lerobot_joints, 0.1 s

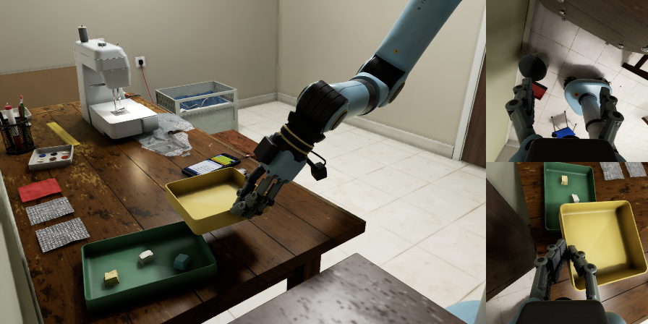R joints 7 25 94 -4 -76 34, 493 -499 100, 38 -47 -80, -56 -80 20, 3. L joints 23 0 79 0 -101 0, 500 241 62, 0 0 -100, 0 -100 0, 104. Torso joints 513. Camera 989 -155 470, -75 -51 -42, -55 83 -2
{"right_j1.pos": 6.9, "right_j2.pos": 25.3, "right_j3.pos": 93.6, "right_j4.pos": -3.9, "right_j5.pos": -76.1, "right_j6.pos": 34.2, "right_grip.pos": 3, "left_j1.pos": 23.4, "left_j2.pos": -0.1, "left_j3.pos": 78.9, "left_j4.pos": -0.1, "left_j5.pos": -101.2, "left_j6.pos": -0.1, "left_grip.pos": 100, "t1.pos": 512.6}

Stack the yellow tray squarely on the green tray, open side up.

{"right_j1.pos": 16.9, "right_j2.pos": 22.8, "right_j3.pos": 80.6, "right_j4.pos": -6.4, "right_j5.pos": -72.6, "right_j6.pos": 32.1, "right_grip.pos": 0, "left_j1.pos": 23.5, "left_j2.pos": 0.0, "left_j3.pos": 78.8, "left_j4.pos": 0.0, "left_j5.pos": -101.3, "left_j6.pos": 0.0, "left_grip.pos": 100, "t1.pos": 512.7}
